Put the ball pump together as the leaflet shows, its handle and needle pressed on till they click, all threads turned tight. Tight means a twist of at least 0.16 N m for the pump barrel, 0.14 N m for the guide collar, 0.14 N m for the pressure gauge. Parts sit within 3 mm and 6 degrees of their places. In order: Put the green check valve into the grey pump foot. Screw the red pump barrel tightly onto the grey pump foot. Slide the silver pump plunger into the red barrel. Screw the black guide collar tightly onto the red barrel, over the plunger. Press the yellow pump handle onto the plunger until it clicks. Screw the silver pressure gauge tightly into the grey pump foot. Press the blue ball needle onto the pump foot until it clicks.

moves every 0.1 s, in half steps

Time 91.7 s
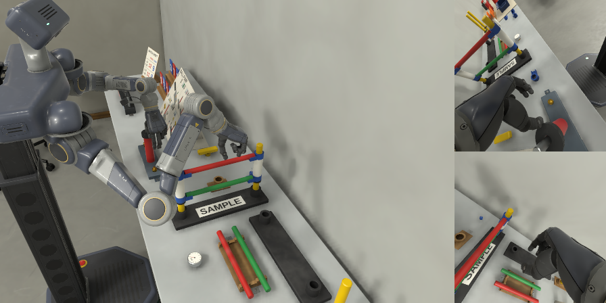C536 R503668476500600500593500537017t515524624i515570625m506544574r490540566l478539559e452670416 L421711555491598515454482587058t519491624i524418626m506419625r490460566l478461560e352669612

L459498477t499508500
L444498494t499505500
L441498512t499503500
L450500531t498497500
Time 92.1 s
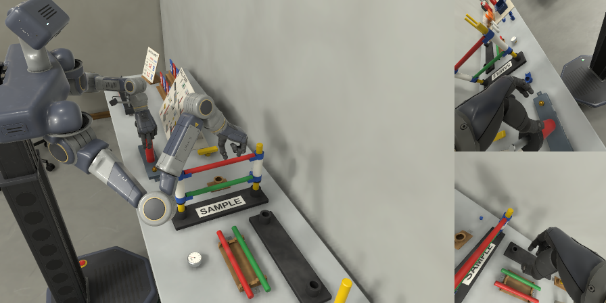C536 R503667476500600500593500537017t515524624i515570625m506544574r490540566l478539559e452670416 L409711556491598515454482587063t517497625i524418626m506419625r490460566l478461560e342670611

L463500544t498493500
L483500553t498493500e458484497
L503498554498500500500t499495500
L523496548490500495500
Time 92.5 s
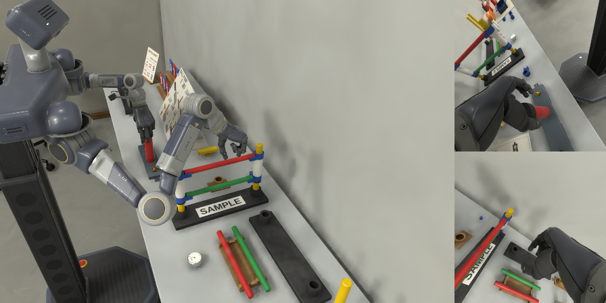C536 R503668476500600500593500537017t515524624i515570625m506544574r490540566l478539559e452670416 L407711566491599515454483587056t515490625i524418626m506419625r490460566l478461560e331668610

L532494536485500491500
L518494525481500489500
L503494510481492489500
L498496502490458493500
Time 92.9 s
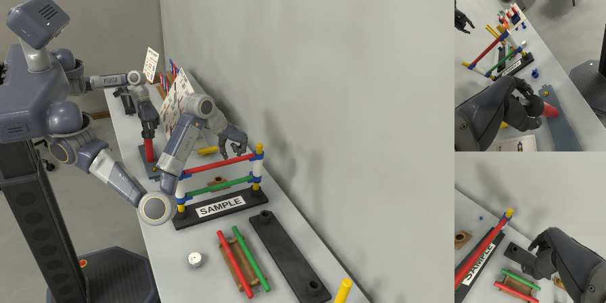C536 R503668476500600500593500537017t515524624i515570625m506544574r490540566l478539559e452670416 L412710571499600500447499585055t515489625i524418626m506419625r490460566l478461560e328672607

L498498498498426498500t500496500i500505500m500505500e440516462
L498498498500412500500
L498498498500420500500t500496500i500505500m500505500
L500498498500452498500t500496500i500505500m500505500
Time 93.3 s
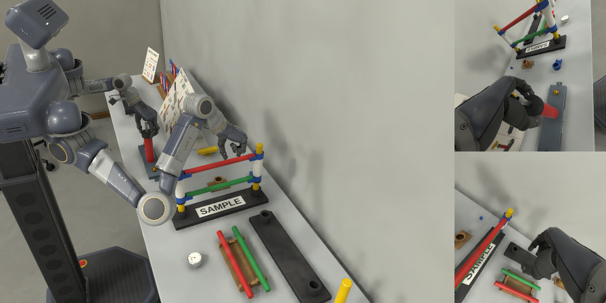C536 R503668476500600500593500537017t515524624i515570625m506544574r490540566l478539559e452669416 L411709570499600499409500542046t515485625i524424626m506424626r490460566l478461560e316676598

Lt500496500i500505500m500505500
Lt500501500i500506500m500501500
Lt501494499i500502499m500502499
Lt501486498i499504499m500505498r500500497l501499498
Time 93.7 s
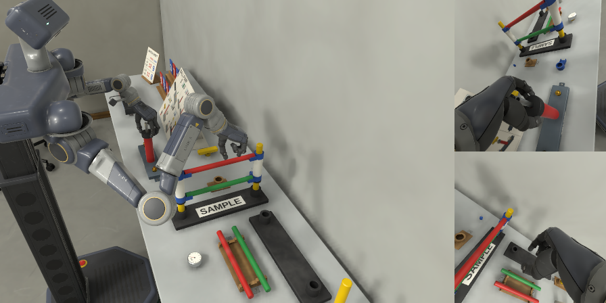C536 R503668476500600500593500537017t515524624i515570625m506544574r490540566l478539559e452669416 L412709571500600499408500539044t515485625i524426625m506426625r490460566l478461560e315677597

L496500500502508500500t502479496i499507498m500508497
L496500500500538502500i499509498r500500497l501500497
L498500498500568502500t502480496i499511498m500510497r500500497l501500497
L498498498500580500500r500500497
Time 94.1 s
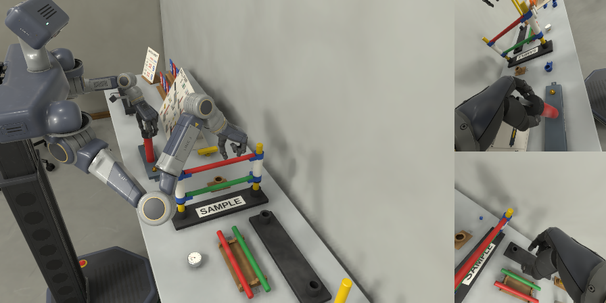C536 R503668476500600500593500537017t515524624i515570625m506544574r490540566l478539559e452669416 L411710571499600500422499562042t515483624i524426625m506426625r490460562l479461556e319674601

L498498498498576498500m500510498r500500497l500500498
L498498498498546500500t500481496r500500497l500500498
hold
Lt497480496m501508498r500499497l500499498
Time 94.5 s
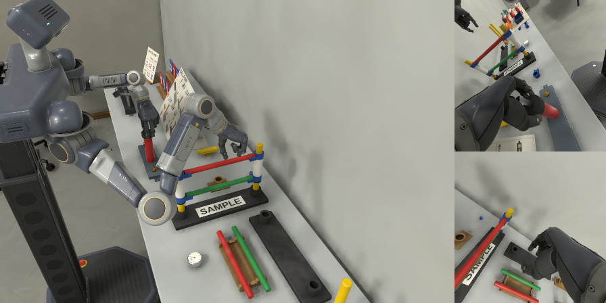C536 R503668476500600500593500537017t515524624i515570625m506544574r490540566l478539559e452669416 L412710571499600499448500586042t518483624i524426625m505427625r490460559l479460554e327672606

hold
L496498498500506500500
L496498498500526500500t496481496r500499499l500499499
L496498498500542500500
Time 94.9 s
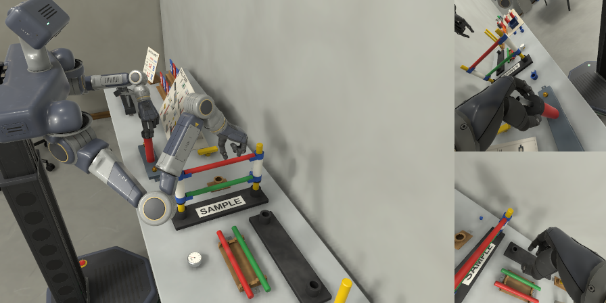C536 R503668476500600500593500537017t515524624i515570625m506544574r490540566l478539559e452669416 L412709571499600499459500591042t517483624i524426625m506427625r490459557l478459552e329672607

L496498498500530500500
Lr499499499l500499499
L496498498
hold
